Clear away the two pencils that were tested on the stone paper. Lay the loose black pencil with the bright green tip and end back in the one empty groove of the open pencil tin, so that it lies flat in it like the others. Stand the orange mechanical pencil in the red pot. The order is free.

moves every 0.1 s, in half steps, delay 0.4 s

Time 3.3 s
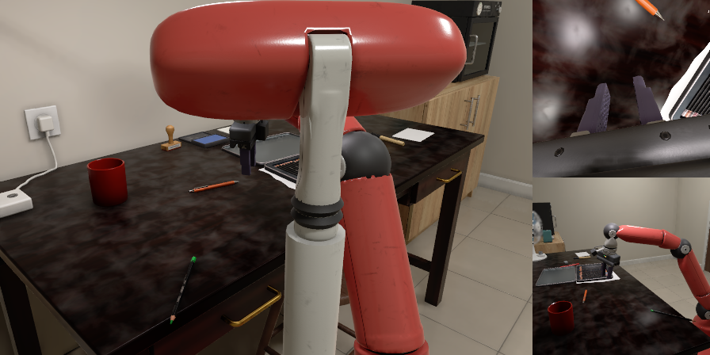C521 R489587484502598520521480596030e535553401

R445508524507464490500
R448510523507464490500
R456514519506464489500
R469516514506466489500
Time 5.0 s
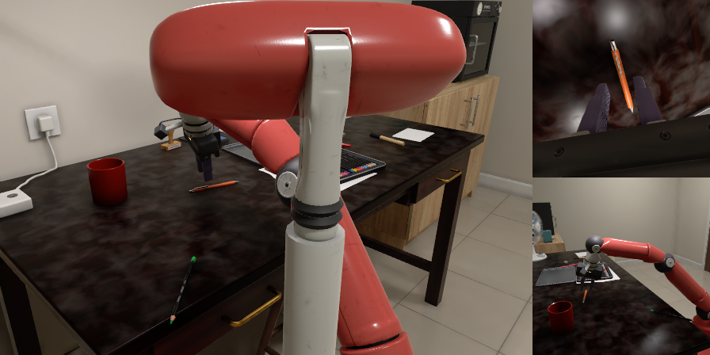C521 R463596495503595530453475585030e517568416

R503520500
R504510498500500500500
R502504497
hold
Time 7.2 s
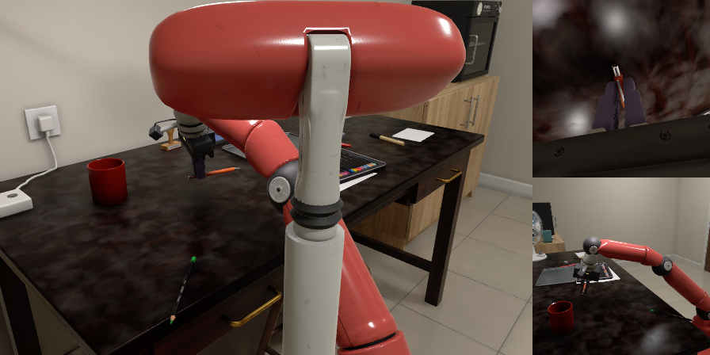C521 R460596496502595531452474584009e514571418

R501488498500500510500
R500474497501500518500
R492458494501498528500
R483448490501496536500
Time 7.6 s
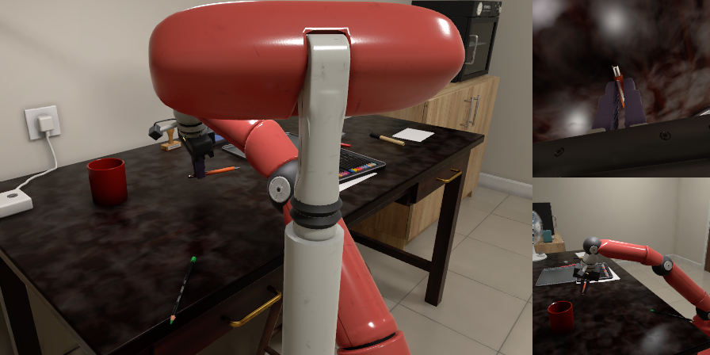C521 R460596496502595531452473584009e514571417

R475446486500496540500
R471446486498496539500
R466446485497496538500
R464450485497498538500
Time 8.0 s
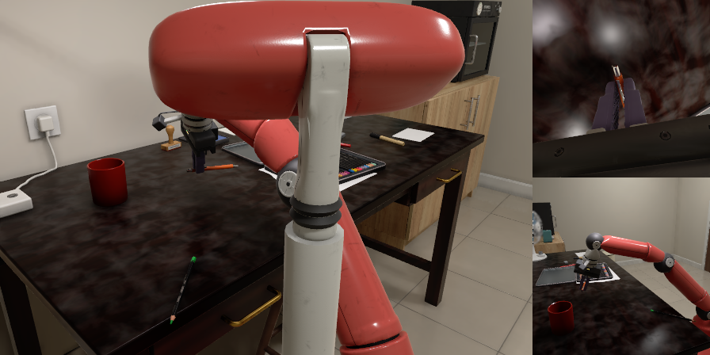C521 R459591496489594532456467583009e519567416

R462452481495496536500
R462452481494496535500
R460454483492496537500
R459454482491494536500
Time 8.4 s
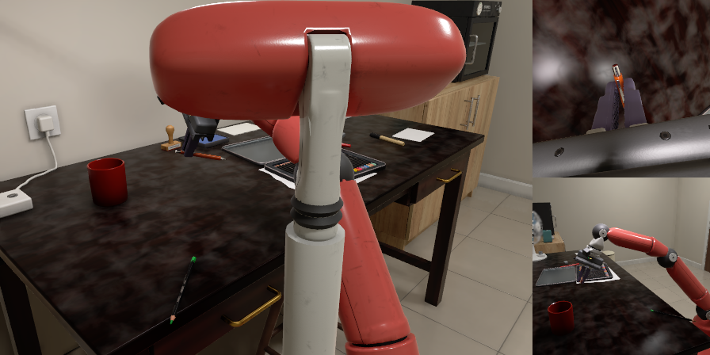C521 R452580493462588530465457583009e526563414

R457454480490494533500
R456458479490494533500
R456460479489494532500
R457460480487494530500
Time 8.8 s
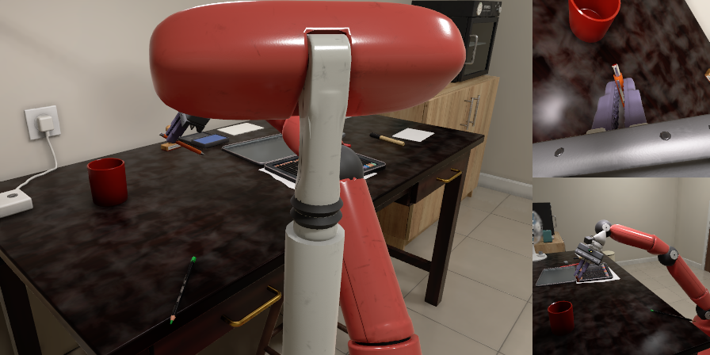C521 R443570490439575524475452584009e529562414

R454462478487494530500
R452462477487494530500
R452466477486494529500
R450470477484492528500
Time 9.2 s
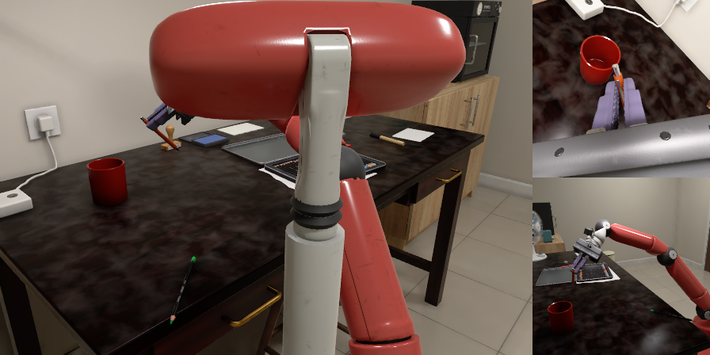C521 R433560485422560516483454587009e530564416

R448474476485492526500
R448482476485492524500
R458494479485490524500
R471504486485490524500
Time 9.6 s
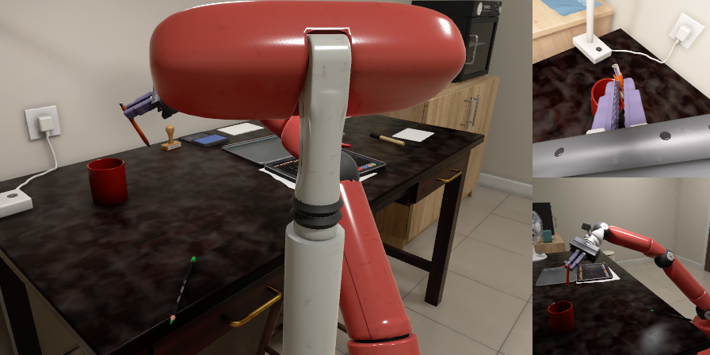C521 R422553481410543506488461591009e528566419

R486512492488494516500
R496512495493496510500
R502506497496498505500
hold
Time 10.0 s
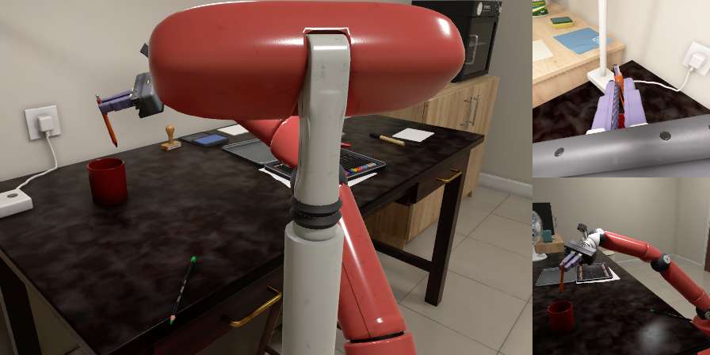C521 R411550476403526496488470595009e525570423

hold
R502498497500500500500
R502500497
R503514500
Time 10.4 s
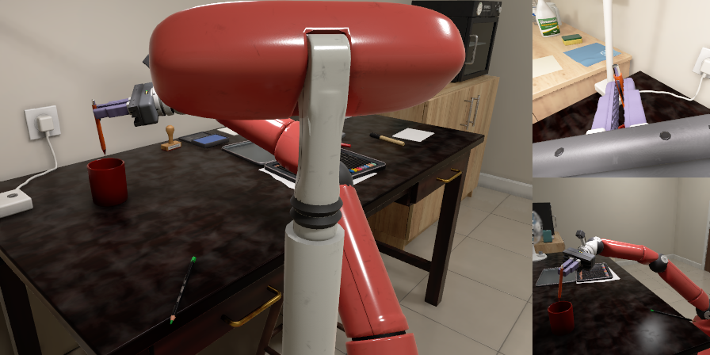C521 R409552475402517491487475596009e528572426

R503532500e519510514
R502552497
R502564497
R502568497
R501564498
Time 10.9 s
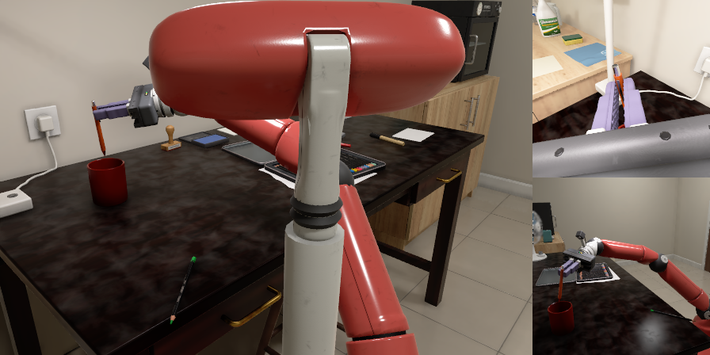C521 R409553475402517491487476596009e529572426

R501554498
R502542497
R502528497
R501516498
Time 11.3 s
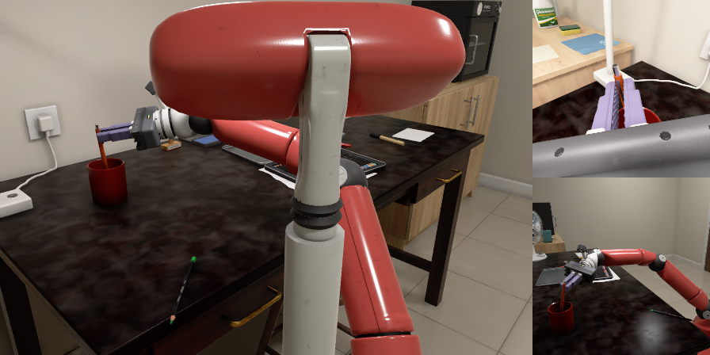C521 R409567475402516491487476596009e536574430

R501508498
R503502500500500500518
hold
hold
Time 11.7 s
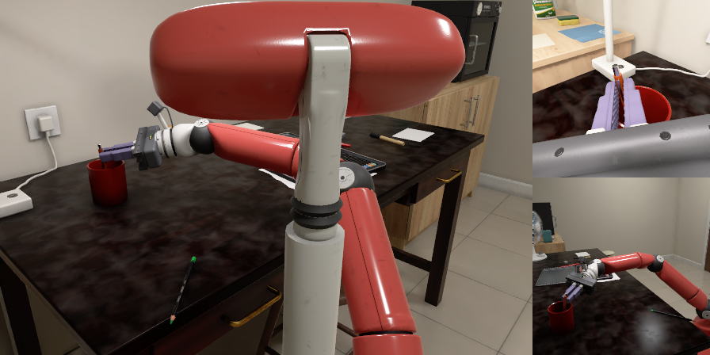C521 R409577475402516491487476596009e539577433

hold
hold
hold
hold
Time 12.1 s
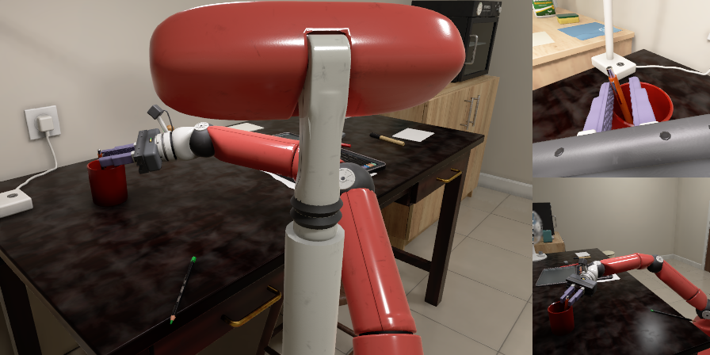C521 R409578475402517491487476596027e539578433

R502496497
R504496495
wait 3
R511486498
R524476495
R542470484505496494500
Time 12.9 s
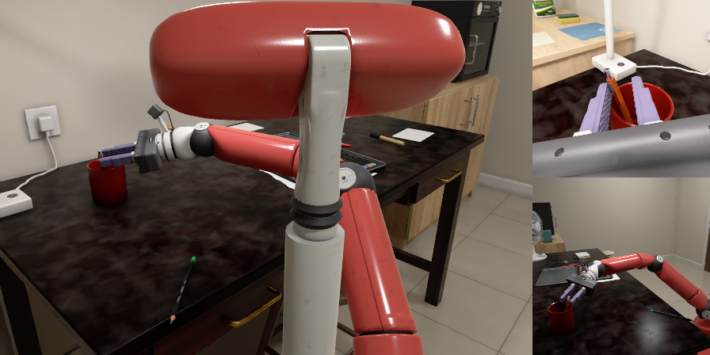C521 R409578475402517491487476596027e540577433

R553474472510492487504
R557484458514488478500
R555500446518484473500
R553508440518480473500
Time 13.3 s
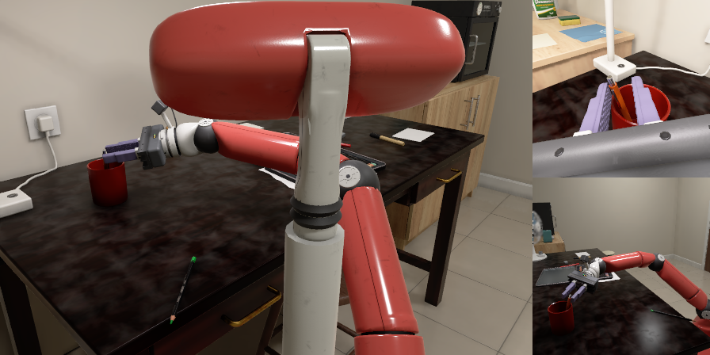C521 R412575474402517491487475596027e541576432

R550512440516478472500
R549514439516478472500
R548516436515476474500
R548516436514474475500
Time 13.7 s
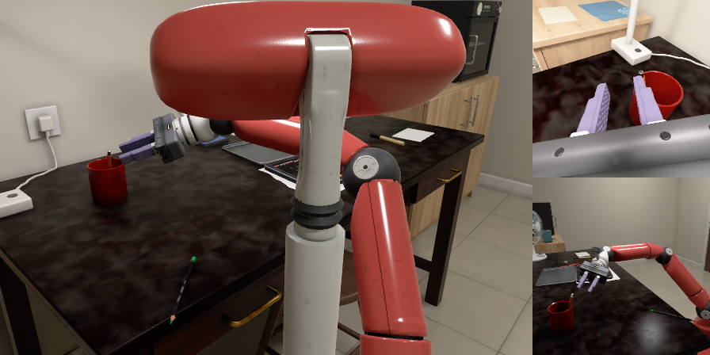C521 R424573465407534484473468591031e547567423

R549516439514472475500
R547516438511470476500
R547518438510470477500
R547518438508470479500
